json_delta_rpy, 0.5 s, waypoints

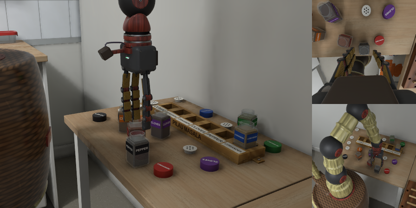R 414 29 125, 1 0 -100, 37 -93 1, 62. Base. Camera 325 -761 416, 16 94 -31, 99 -16 1

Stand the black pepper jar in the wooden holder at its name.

{"arm": {"position": {"x": -6.0, "y": -0.8, "z": -8.5}, "rotation": {"roll": 0.1, "pitch": 0.0, "yaw": -0.5}}}
